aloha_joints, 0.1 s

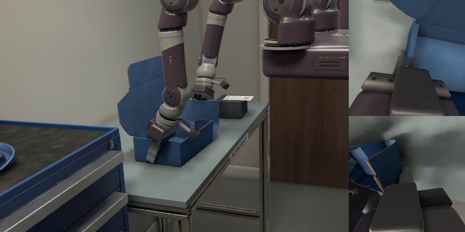R joints 4 57 38 69 55 30 -57, 456 -128 833, 0 41 -91, 2 -91 -41, 0. L joints 1 57 42 83 -1 -27 0, 467 194 803, 43 0 -90, 0 -100 0, 13. Torso joints 823. Base. Camera -206 1253 1266, 47 -84 -26, -88 -47 -6
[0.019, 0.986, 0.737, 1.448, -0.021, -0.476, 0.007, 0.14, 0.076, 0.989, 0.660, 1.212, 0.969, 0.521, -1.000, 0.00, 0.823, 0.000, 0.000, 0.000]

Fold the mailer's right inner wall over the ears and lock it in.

[0.015, 1.010, 0.751, 1.420, -0.012, -0.509, 0.003, 0.07, 0.039, 0.921, 0.656, 1.271, 0.964, 0.514, -0.956, 0.00, 0.824, 0.000, 0.000, 0.000]
